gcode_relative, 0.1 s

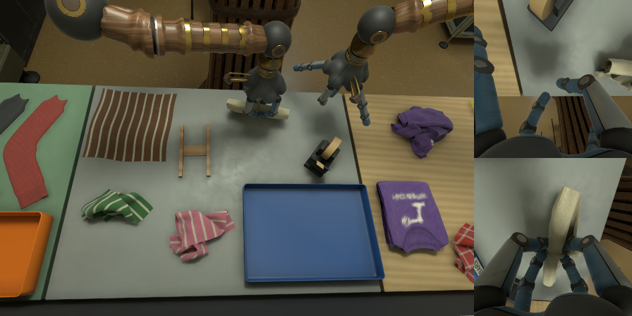R 412 2 66, 5 0 -100, -72 70 -4, 20, tips 0 -20 176, 20 8 175, 5 19 176, -16 -10 174. L 384 234 110, 0 0 -100, 71 -71 -1, 26, tips 0 23 179, 146 0 157, 0 -23 179, -146 0 158. Base. Camera 890 -125 800, -37 7 -93, 1 100 7

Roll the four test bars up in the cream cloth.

T1 G91 G1 X3.7 Y-0.9 Z6.3 A0.2 B-1.7 C0.1 S5.1
T2 G91 G1 X0.0 Y0.0 Z0.0 A0.0 B0.0 C0.0 S25.8
